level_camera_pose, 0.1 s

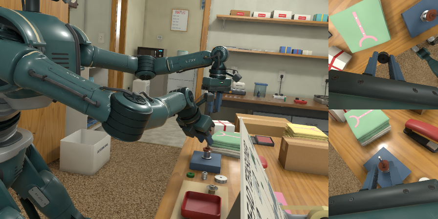R 163 285 980, 50 70 51, 71 0 -70, 26. L 211 211 1161, 0 100 0, -83 0 -55, 26. Base. Camera 380, 2 19 98, 100 -9 0
R541571495550570551571500430026 L553553540500600500417500445026 B500500500

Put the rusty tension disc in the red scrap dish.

R543574497550570551571500430026 L553553540500600500417500445012
